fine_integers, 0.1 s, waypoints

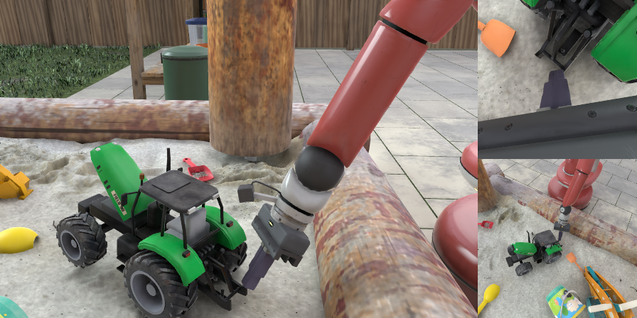R 634 218 59, 47 18 -86, 35 -94 0, 0. Camera 610 831 514, 7 -93 -36, -100 -7 0
63409,21774,5862,-28991,-5288,-7891,0

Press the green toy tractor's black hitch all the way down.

63291,21740,5337,-29019,-5276,-7811,0
